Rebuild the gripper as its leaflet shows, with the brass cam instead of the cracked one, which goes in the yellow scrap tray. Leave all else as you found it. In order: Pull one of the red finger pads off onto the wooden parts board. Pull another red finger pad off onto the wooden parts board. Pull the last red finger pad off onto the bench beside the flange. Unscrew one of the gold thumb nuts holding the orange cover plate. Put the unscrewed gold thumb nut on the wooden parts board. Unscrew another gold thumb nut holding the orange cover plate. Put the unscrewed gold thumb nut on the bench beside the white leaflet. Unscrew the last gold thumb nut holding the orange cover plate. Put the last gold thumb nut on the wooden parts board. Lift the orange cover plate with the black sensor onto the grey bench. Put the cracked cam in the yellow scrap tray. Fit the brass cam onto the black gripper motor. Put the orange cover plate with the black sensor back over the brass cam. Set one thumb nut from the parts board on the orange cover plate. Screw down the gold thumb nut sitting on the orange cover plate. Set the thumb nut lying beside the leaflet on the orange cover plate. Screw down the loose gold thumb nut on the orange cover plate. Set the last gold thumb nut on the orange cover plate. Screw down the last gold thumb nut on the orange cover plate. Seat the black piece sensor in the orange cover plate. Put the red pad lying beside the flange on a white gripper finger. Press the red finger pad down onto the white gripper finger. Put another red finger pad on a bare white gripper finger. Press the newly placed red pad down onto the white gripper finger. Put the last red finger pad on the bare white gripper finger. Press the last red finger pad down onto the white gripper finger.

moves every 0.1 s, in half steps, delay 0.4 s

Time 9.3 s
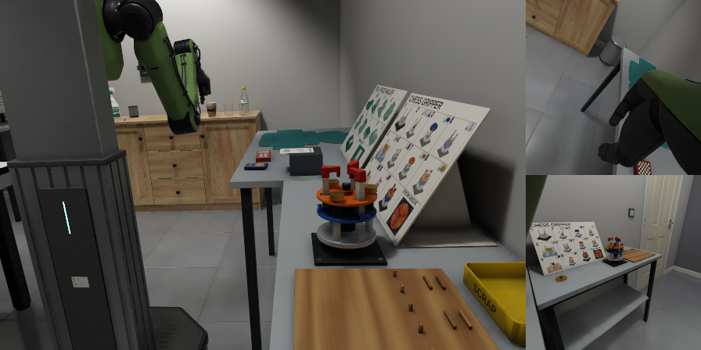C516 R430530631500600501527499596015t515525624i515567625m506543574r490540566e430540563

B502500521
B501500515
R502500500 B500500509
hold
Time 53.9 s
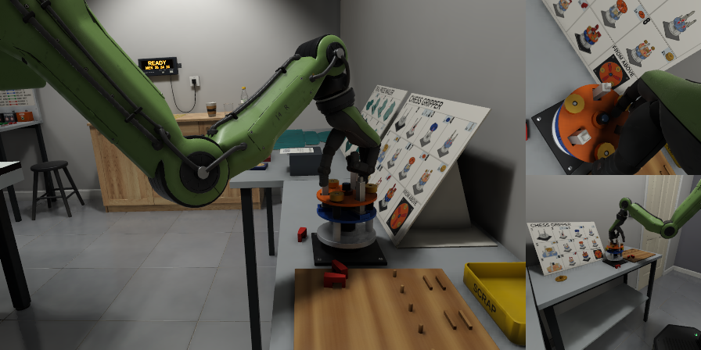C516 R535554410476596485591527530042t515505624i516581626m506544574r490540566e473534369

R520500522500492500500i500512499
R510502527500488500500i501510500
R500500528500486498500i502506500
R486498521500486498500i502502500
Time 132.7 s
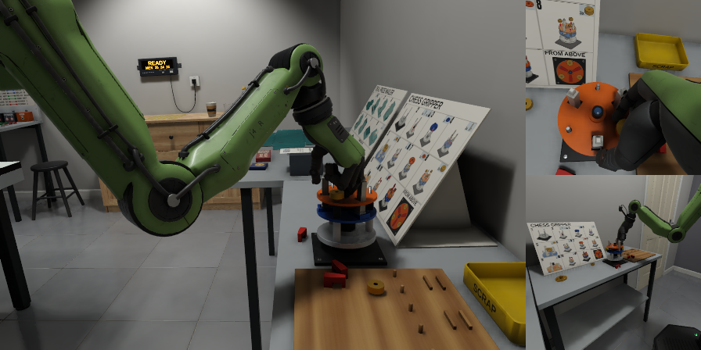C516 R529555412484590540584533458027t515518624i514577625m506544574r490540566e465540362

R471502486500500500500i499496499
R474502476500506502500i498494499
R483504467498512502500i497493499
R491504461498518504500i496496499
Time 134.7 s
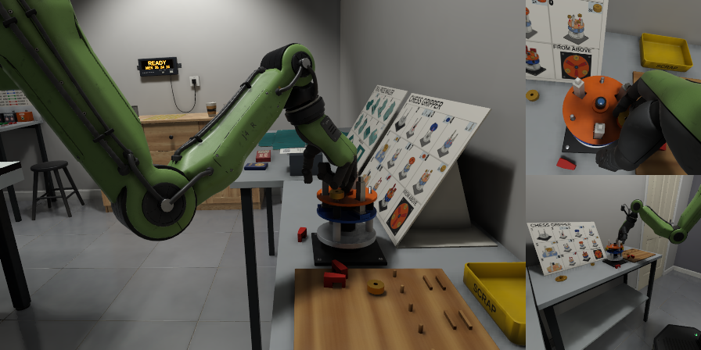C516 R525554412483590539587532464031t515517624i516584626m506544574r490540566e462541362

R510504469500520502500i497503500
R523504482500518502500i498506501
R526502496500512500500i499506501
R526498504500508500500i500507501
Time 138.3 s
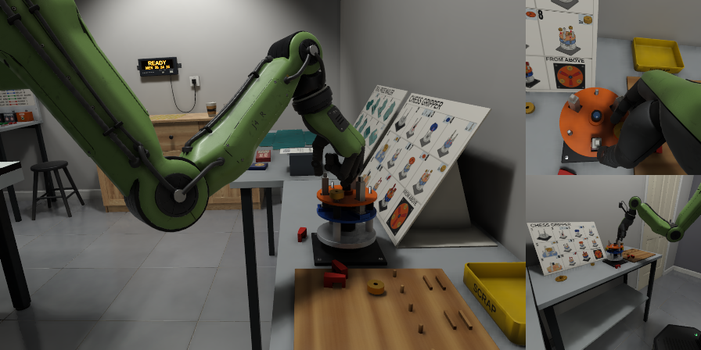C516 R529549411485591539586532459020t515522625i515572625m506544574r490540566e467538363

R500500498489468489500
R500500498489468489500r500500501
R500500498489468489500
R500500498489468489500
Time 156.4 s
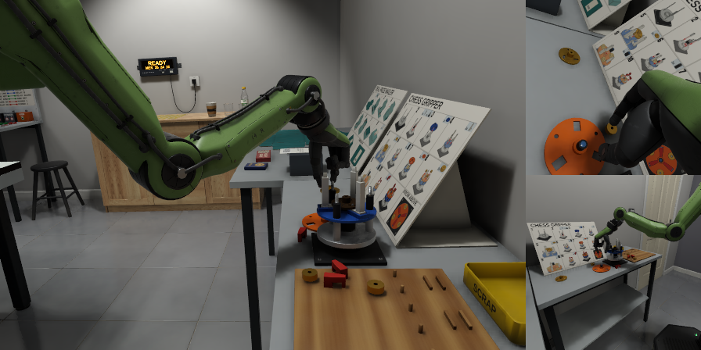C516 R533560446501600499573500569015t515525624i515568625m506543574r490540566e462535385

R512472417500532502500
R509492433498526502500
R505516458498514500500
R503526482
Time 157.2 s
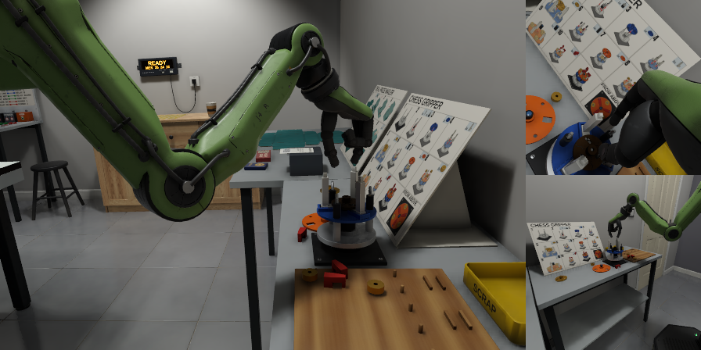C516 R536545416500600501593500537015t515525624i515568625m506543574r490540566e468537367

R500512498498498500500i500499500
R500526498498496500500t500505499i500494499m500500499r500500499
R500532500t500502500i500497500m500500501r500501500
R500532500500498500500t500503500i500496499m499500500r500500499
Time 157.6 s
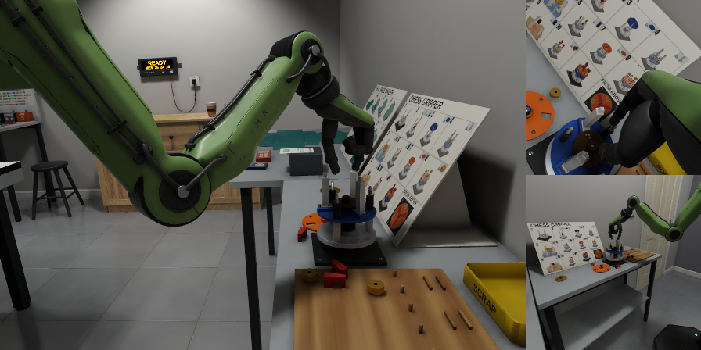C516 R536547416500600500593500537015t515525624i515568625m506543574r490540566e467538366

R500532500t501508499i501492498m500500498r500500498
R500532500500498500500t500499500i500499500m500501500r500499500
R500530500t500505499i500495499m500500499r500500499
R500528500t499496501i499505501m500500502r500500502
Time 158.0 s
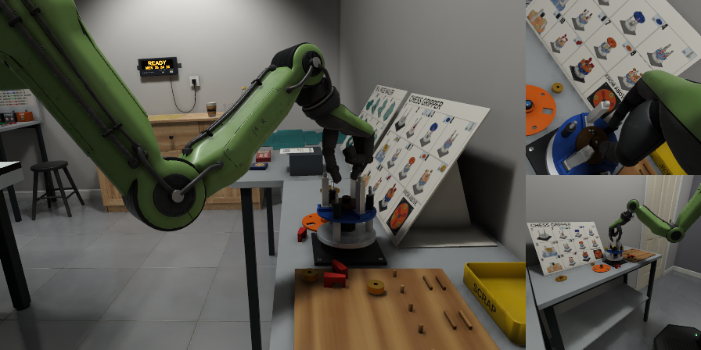C516 R536553416500600499592500539011t515528624i515565625m506543574r490541566e465539364

R500524500t500498501
R500516500
R500508500
hold
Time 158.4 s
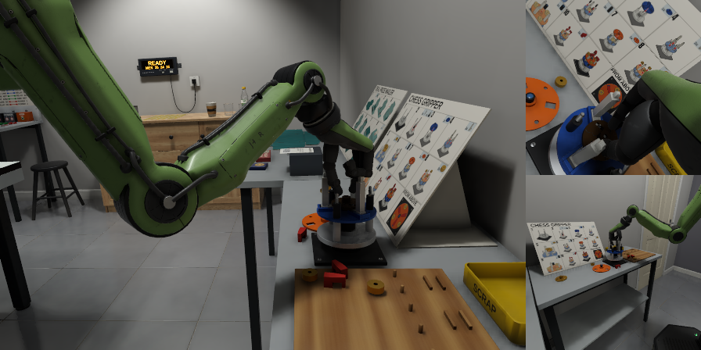C516 R536559416500600499592500540005t515531623i516560624m506544573r490540565e463540363

hold
Rt500505500i500497501
R500500500
Rt500505500i500496500
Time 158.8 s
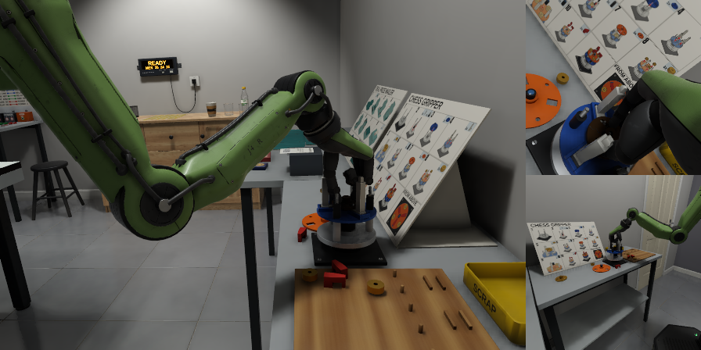C516 R536561416500600499592500540010t515529624i515564625m506543575r490540566e462541363

Rt500504500i501493500
Rt500499500i501493500
Rt500501499i500498499
Rt501506498i501495497m500500499r500500499
Rt501512496i501492496m500500497r500500497
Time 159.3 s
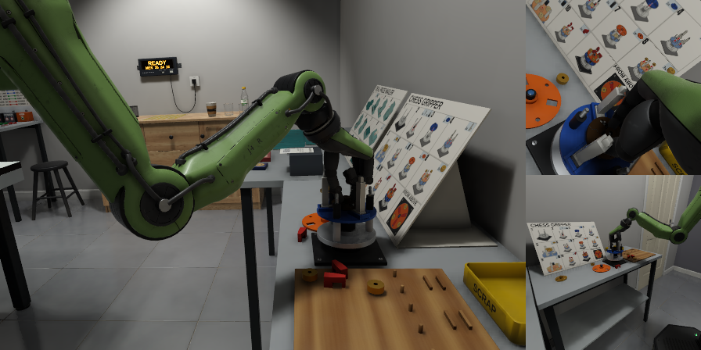C516 R536561416500600499592500540004t515533625i515561626m506543575r490540566e462541362

Ri502491497
Rt500509498i501493498m500500497r500500497
Rt500506499i501494499m500500497r500500497
Rm500500497
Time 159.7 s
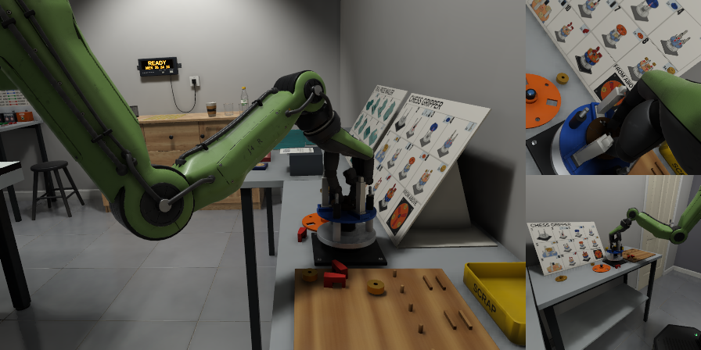C516 R536561415500600499592500540003t515533624i516560625m506544574r490540566e462541362

Rm500500497r500500497
Ri501494498m500500497r500500497
hold
R498498500t501507498m500500497r500501498
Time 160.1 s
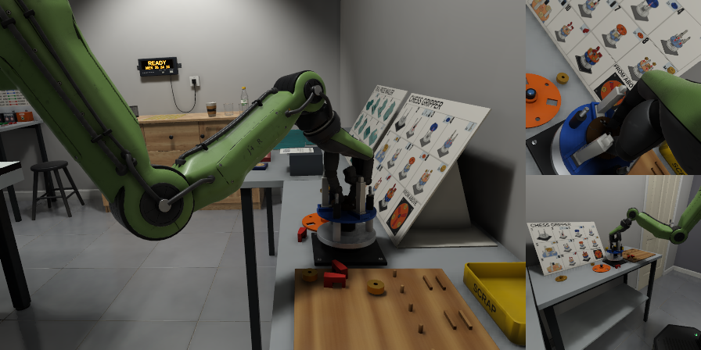C516 R536561415500600499592500540003t515534624i516559625m507544570r490540562e462541362

R498492500
R500488500t500505499i500496499r500502499
R500484502t500504499m500500501r500501500
R500486502i500496499r500500501
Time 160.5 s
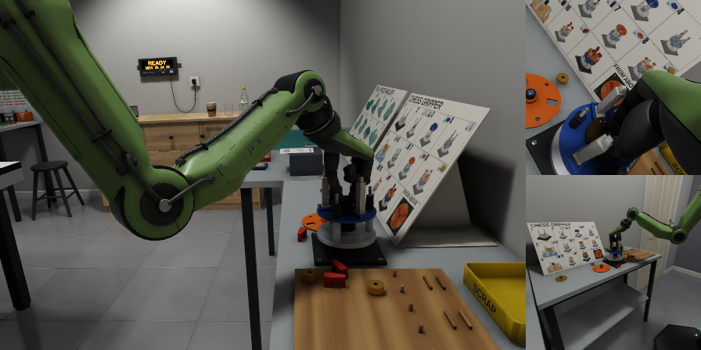C516 R536561415500600499592500540003t515534624i516559625m507544567r490540559e462541362

R500486500m500500502r500499502
R500482500t501505498i501495498
R500474500t501506498i501494498m499500500
R500468500t501507498i501493498m500500499r500501499
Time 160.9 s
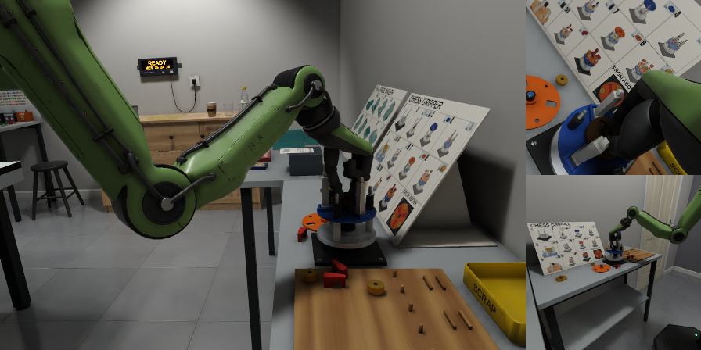C516 R536559416500600499592500540003t515534624i515560626m507544566r490542558e462541363

R500466500500502500500t501508498i501492498m500501498r500501498
R500466500t501509497i501491497m500500497
R500468500m500500497r500501498
R500466500t501510497i502490497m500500498
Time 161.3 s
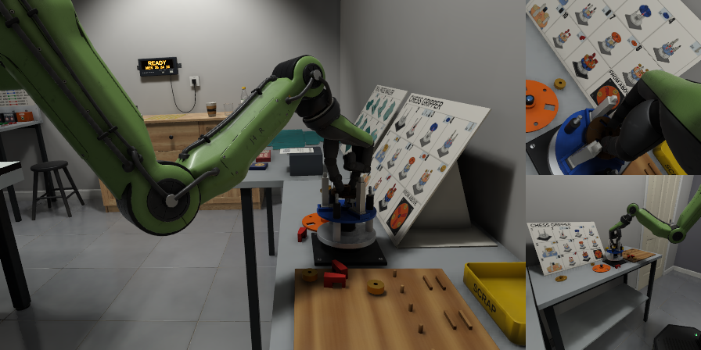C516 R536555415500600499592500539003t515534624i516560625m506544567r490541560e464540364

R500468500r500501498
R500474500
hold
hold
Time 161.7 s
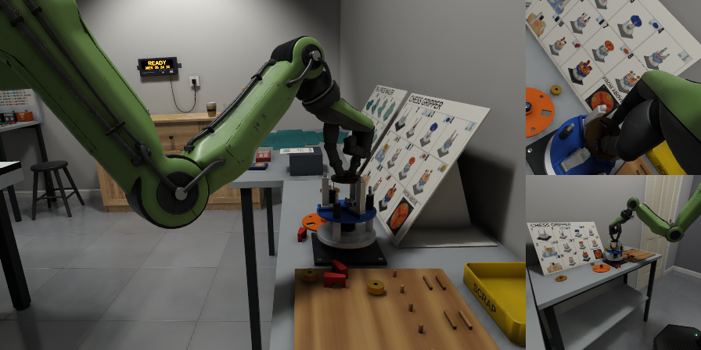C516 R536547415500600499592500539002t515534624i516559625m507544563r490543557e467538366

hold
hold
R506472494500504500500
R517450483498508498500
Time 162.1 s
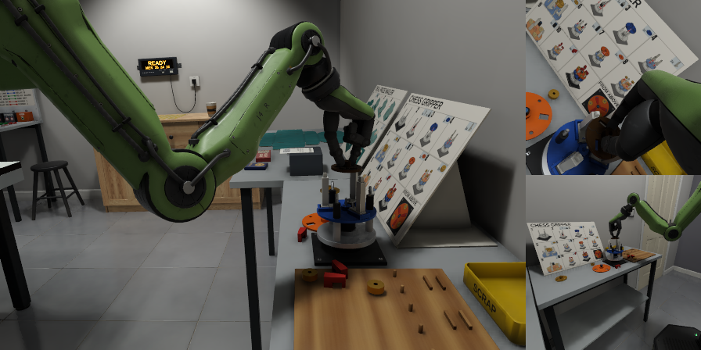C516 R536544415500600499592500538002t515534624i516560625m507545563r490543556e469537367

R539466465498516498500
R554506446496524498500
R565532437496528498500
R567544435498528498500
R567548437498526498500
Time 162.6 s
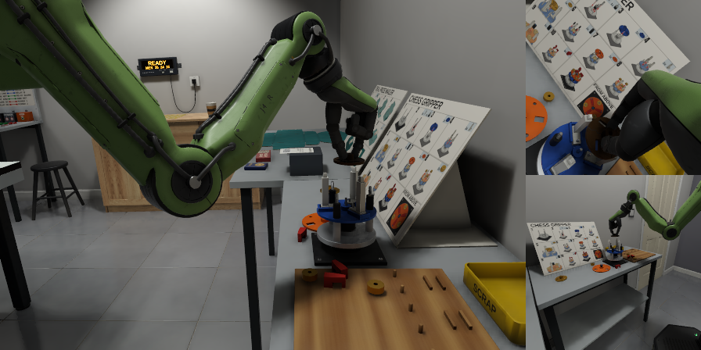C516 R539538413501600498594499535002t515534624i516560625m507545563r490543556e474534366

R565548435498524496500
R565548435498524496500
R565548435500524498500
R567548435500524498500
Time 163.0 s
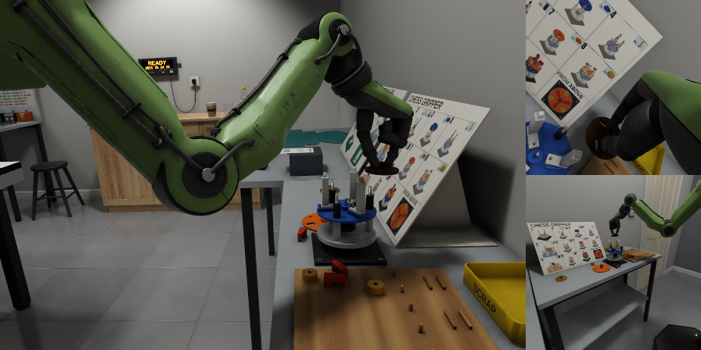C516 R550543402501600496598499518002t515534624i516560626m507545563r490543556e477533358

R567548435500522498500
R565548435502522498500
R565546435502522500500
R563544435504520500500
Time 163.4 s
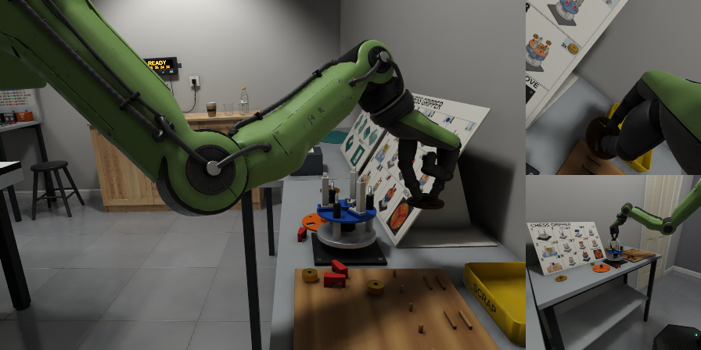C516 R564554388502600495600498500002t515534624i516560626m507545563r490543556e481530350

R559542440504518500500t502509498m500501499
R546532451504514500500
R533522466504510498500
R515510481502506498500
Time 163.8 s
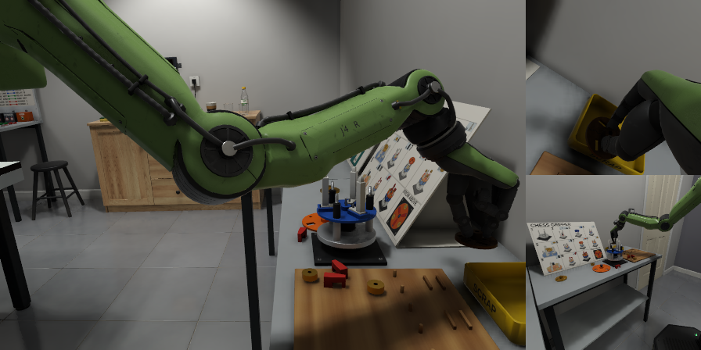C516 R578565375500600496599499484002t515534624i516560626m507545563r490543556e487524348

hold
hold
hold
R500526500500496500500
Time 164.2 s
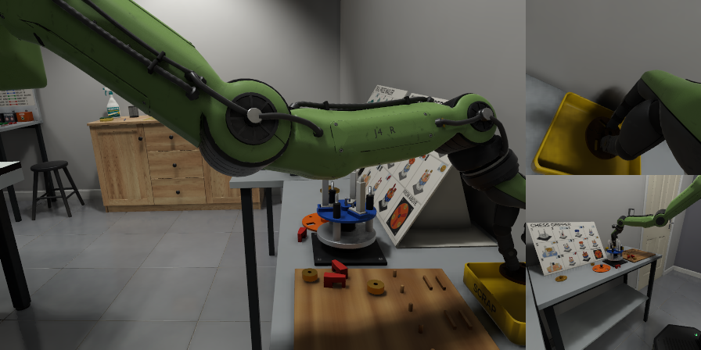C516 R588572365499600499596500473003t516534624i516559625m507545562r490543556e494517350

R502550500500492500500
R500552502500492500500
R500536502500492500500
R500522502
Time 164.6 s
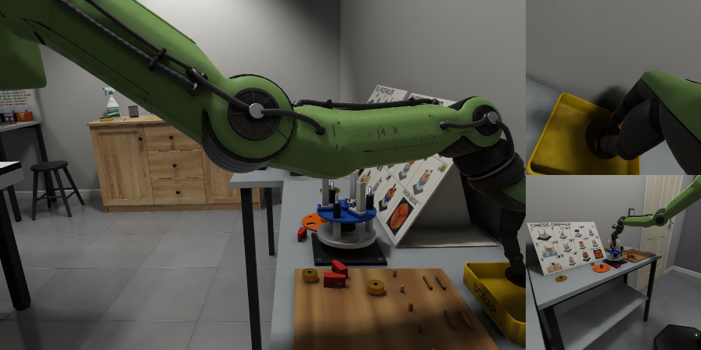C516 R589573364500600499596500472003t516534624i516559625m507546562r490543556e494517350

R500512500
R500506500500498498500
hold
R498500500500500500500
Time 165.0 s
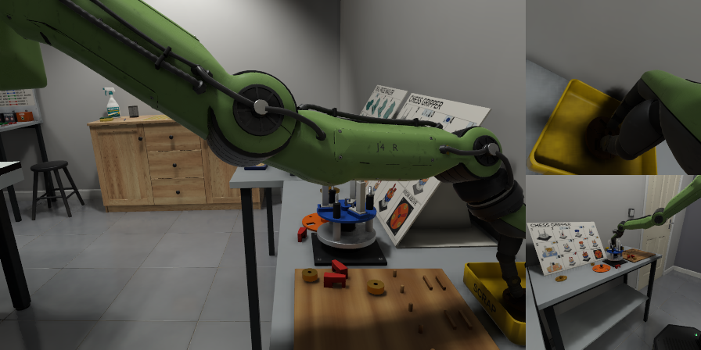C516 R589582364499600499597500477003t516534624i516559625m507546562r490543556e495516353

hold
hold
Rt501507498i500493498
Rt500503499i500498499
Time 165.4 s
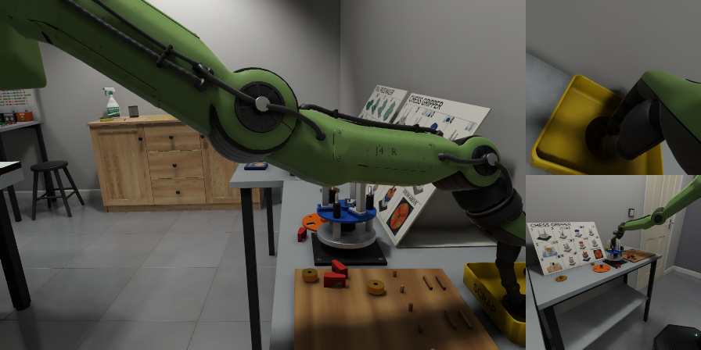C516 R589584364500600499598500479003t516534624i516559625m507546562r490543556e496515354

Rt500499500i500501500
Rt500498500i500502500
Rt500497500i500503500
Rt500496500i500504500
Rt500493500i500508500m500499505r500498504
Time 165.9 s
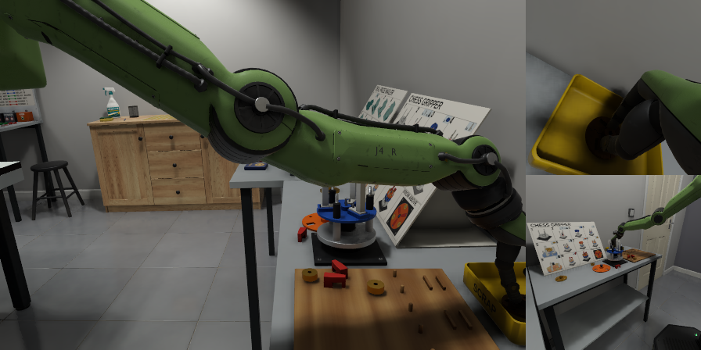C516 R589584364500600499598500479004t516533624i516560625m507545562r490543556e496515353

Ri499508500m500498507r500497506
Ri499507500m500498508r500497507
Ri499504500m500499507r500499506
R500498500t499500500r500500504
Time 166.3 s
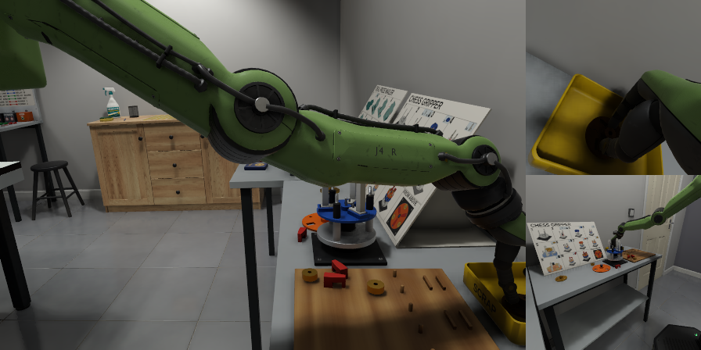C516 R589584364500600499598500479009t516530624i516563625m507545562r490543556e496515353

R500488500500502500500i499501500r500500503
R500474502500504500500i500498500m500501502
R496462504500506500500i500497500
R489456511
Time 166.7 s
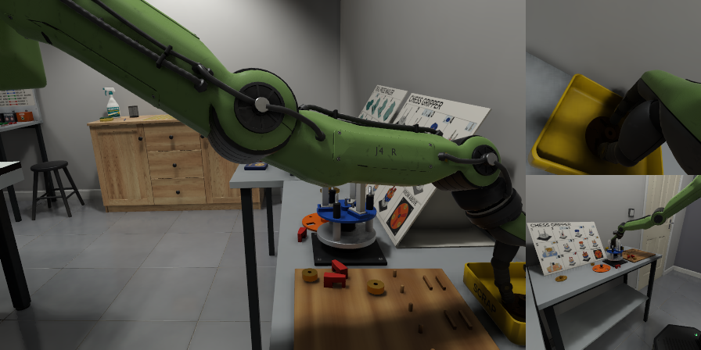C516 R589584364500600499598500479017t516525624i515571625m507543572r490540564e496515353

R469450532496496500500i500498500
R446448552494486500500
R433448565494480498500
R431450567496478498500
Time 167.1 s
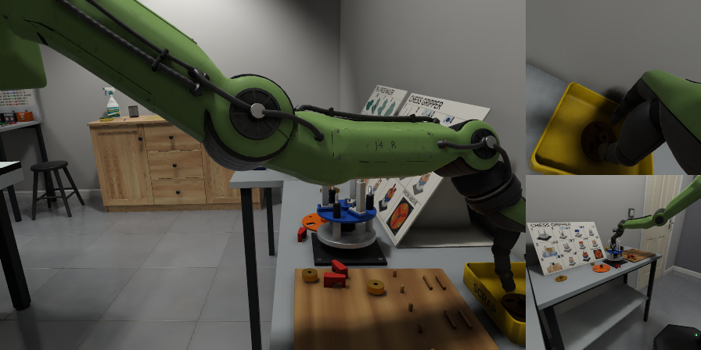C516 R588577365500600499597500475016t515525624i515569625m507544574r490540566e494518351

R433450569498478500500
R433450569498478502500
R433450569498476502500
R432450571500476502500
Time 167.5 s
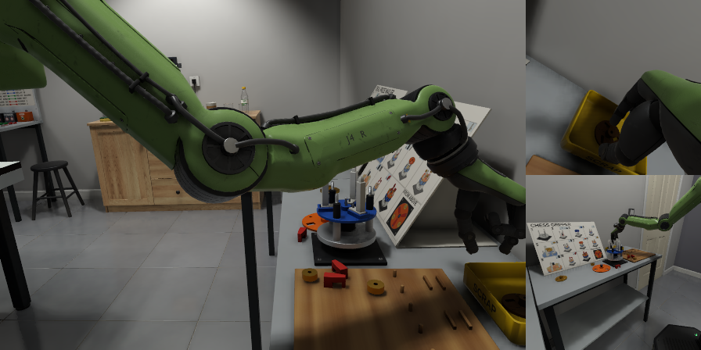C516 R578567375502600496599497486016t515525624i515569625m507544574r490540566e487525348

R430448571500476502500
R432448571502476504500
R433450569502474504500
R433448569502474504500
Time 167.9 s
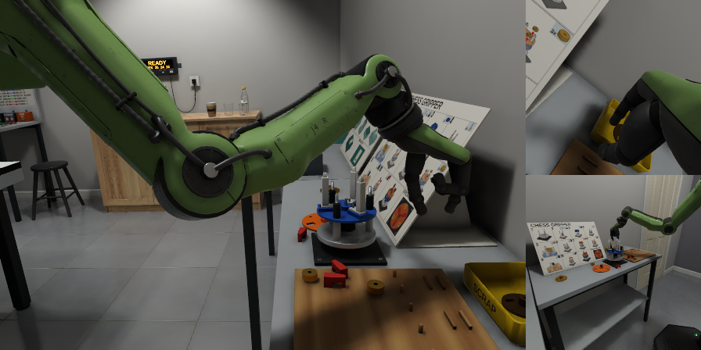C516 R563556388503600495600497502016t515525624i515569625m507544574r490540566e480530349

R435450567504474504500
R439452564504476504500
R450462550504480502500
R465472537502484502500
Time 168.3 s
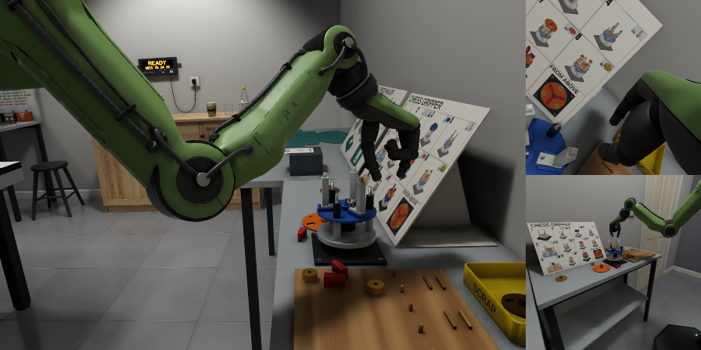C516 R549545402502600496598498520016t515525624i515569625m507544574r490540566e476534356

R482486521
hold
R498500502
hold
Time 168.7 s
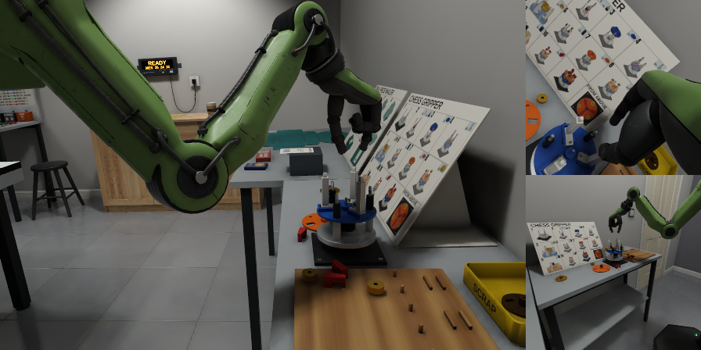C516 R537536415501600499593499537016t515525624i515569625m507544574r490540566e473534368

hold
B500500506
B500500517
R500500502500500500500 B500500530
R500500504 B500500541
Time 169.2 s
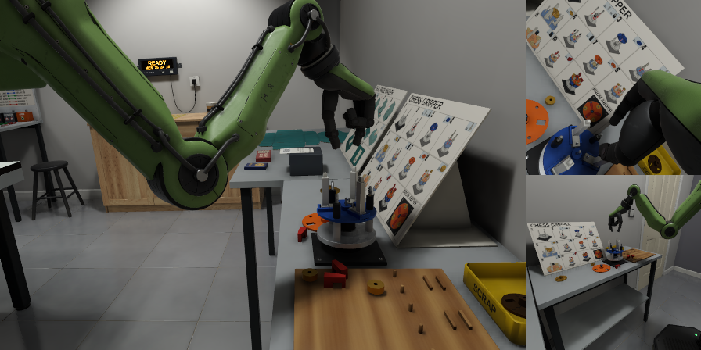C516 R536535415500600499593500538016t515525624i515569625m507544574r490540566e473534369

R500500504 B500500551
B500500560
B500500568
R500500502 B500500573
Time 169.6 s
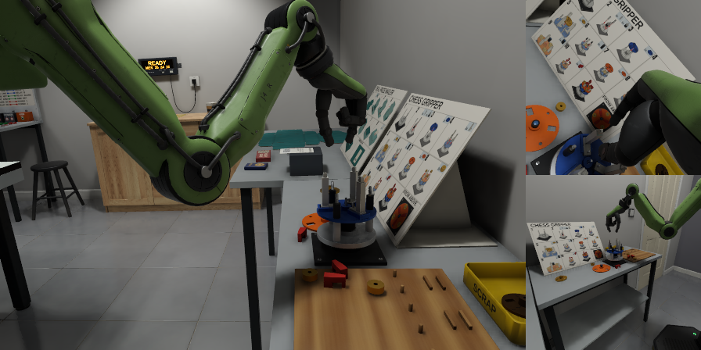C516 R533535424500600499590500543016t515525624i515569625m507544574r490540566e473534373

B500500578
R498500502 B500500580
B500500580
R498500500500500500500 B500500579
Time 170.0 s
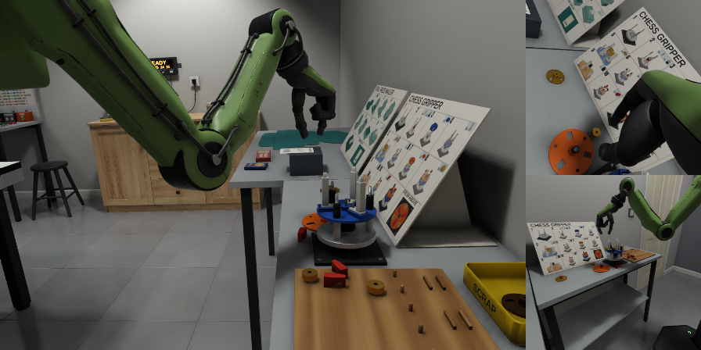C516 R522535450500600499581500559016t515525624i515569625m507544574r490540566e472534388

B500500575
B500500570
B500500563
B500500555
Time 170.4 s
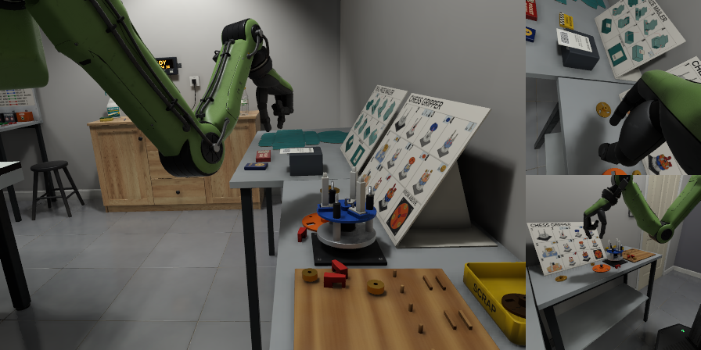C516 R502535479500600499565500576016t515525624i515569625m507544574r490540566e467534407

R500500498 B500500544
B500500533
R502500498 B500500521
B500500509
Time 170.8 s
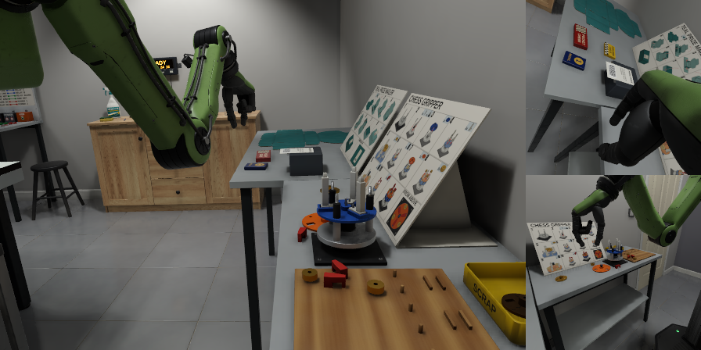C516 R479535500501600499548500588016t515525624i515569625m507544574r490540566e460534422

hold
hold
R526516500498504496500t500503500i500497500 B500500500
R554532500497508492500t500504499i500496499m499500499
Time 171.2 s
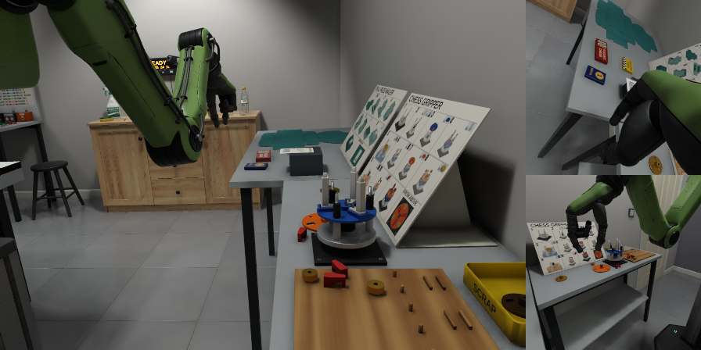C516 R468535507501600499541500591016t515525624i515569625m507544574r490540566e455534429

R574544500495510490500t501508498i501492498m500500497r500501498
R582548500495510488500t500501500i500499500m499500500r500501500
R586550499495510488500t500503500i500497500m500499500r500500499
R586550499497510490500t501506499i501494499m500500497r500500497
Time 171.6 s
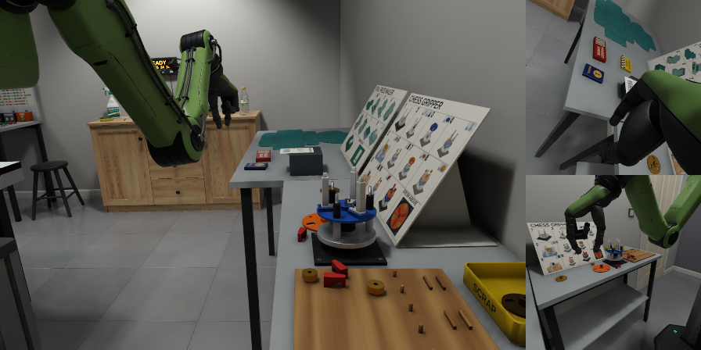C516 R472537507503600498542500591014t515527624i515567625m507544574r490540566e456534429

R588552499497510490500t500499500i499500500m500500501r500500501
R588552499497510490500i499503501r500500502
R590550499497510492500t499495501m500500502
R588548499497508492500m500500501
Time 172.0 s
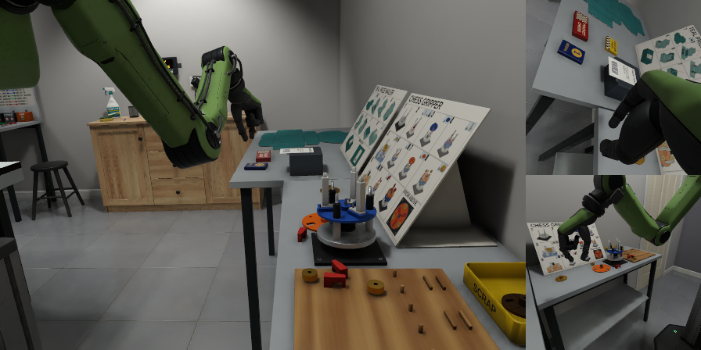C516 R489548507511599494549500587007t515531624i515563625m506543573r490541565e464534424

R588550499497508492500
R588550499496508494500
R588550499496508494500
R588548499498506496500
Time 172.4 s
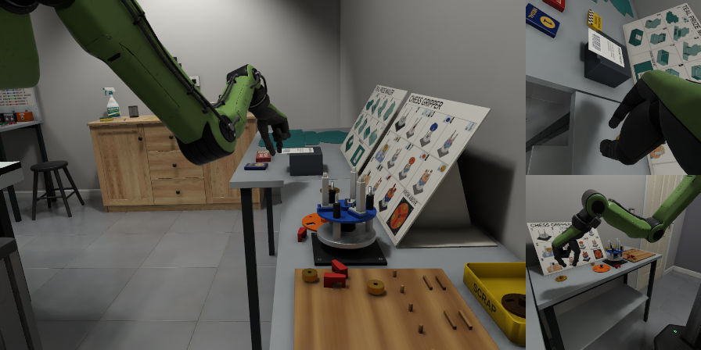C516 R508559506516598490555500583009t515530624i515565625m506543574r490540566e472531421

R584546498498506496500
R578542498
R562534499500502498500
R546524500
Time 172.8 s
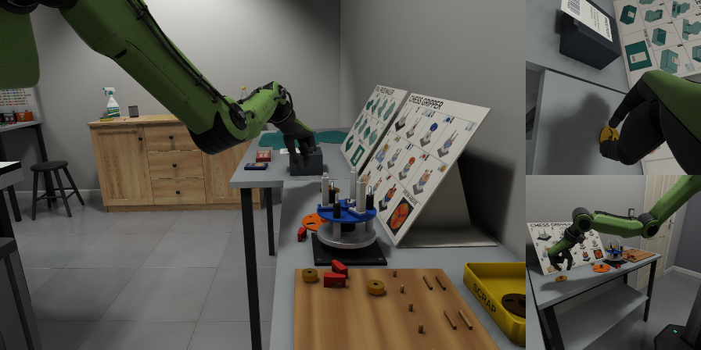C516 R527570506519597486560500580010t515529624i515565626m506543574r490540566e478527423

R524510500
R508502499500500500500
hold
hold
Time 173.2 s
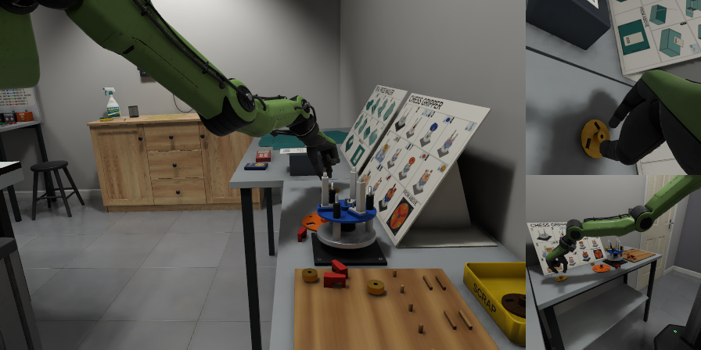C516 R542578506520597484562500578010t515529624i515565626m506543574r490540566e482519430

R496506500500498500500t500498500i500502500
R494514500
R496522500500496500500
R498522502
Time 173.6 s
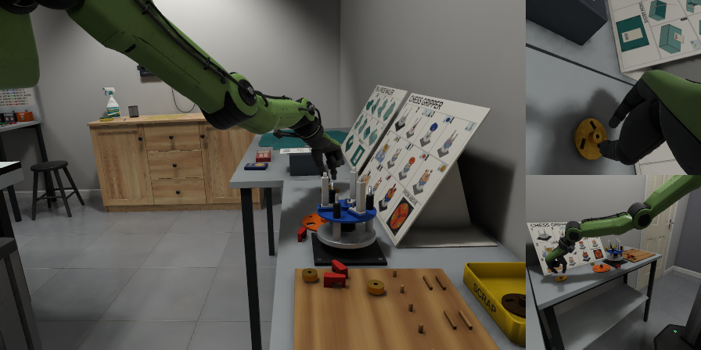C516 R544579505520597484562500578010t515529624i515565626m506543574r490540566e482517432

R498518502500496500500
R500514500
R500508500
hold
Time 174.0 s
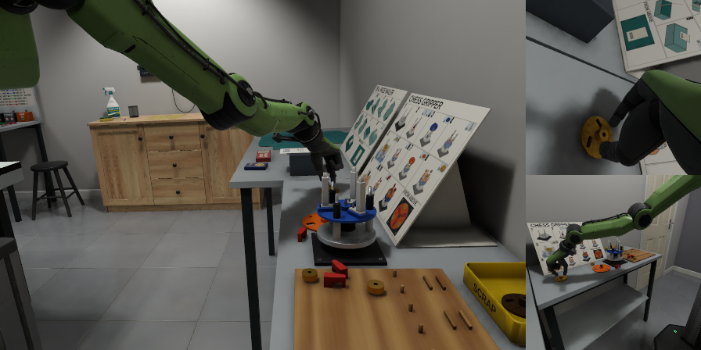C516 R543582505521597484561500580012t515527624i515566626m506543574r490540566e482517433

hold
hold
Rt500504500i500495500
hold
